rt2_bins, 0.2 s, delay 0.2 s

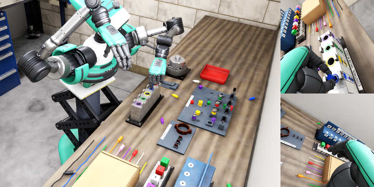R 430 -253 1239, 0 0 -100, 100 0 0, 96, tips 15 -12 123, 21 106 124, 4 106 125, -13 107 122, -28 104 102. L 426 15 998, -1 0 -100, -37 93 0, 2, tips 15 -33 124, 16 -57 126, 6 -45 62, -10 -43 56, -22 -42 51. Base. Camera 1051 -952 1744, -48 67 -57, 78 62 7

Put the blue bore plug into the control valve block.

0 128 128 128 128 128 128 0 128 128 128 128 128 128 128 128 128 128 128 128 128 128 128 128 128 124 128 128 128 255 128 128 128 128 128 128 128 128 128 128 128 128 128 128 128 128 128 128
